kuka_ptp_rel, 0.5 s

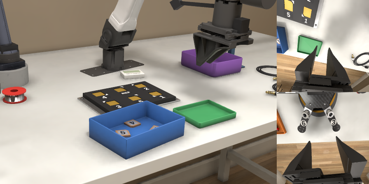R joints 0 27 73 82 88 -2, 398 -295 116, -3 4 -100, -4 100 4, 75. L joints 2 28 73 82 91 0, 400 290 107, -5 1 -100, 3 100 1, 33. Camera 943 -424 354, -68 64 -35, 68 74 3

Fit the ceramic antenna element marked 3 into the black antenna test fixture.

L: PTP_REL {A1 11.48, A2 3.07, A3 -2.29, A4 -2.03, A5 0.59, A6 -17.64}
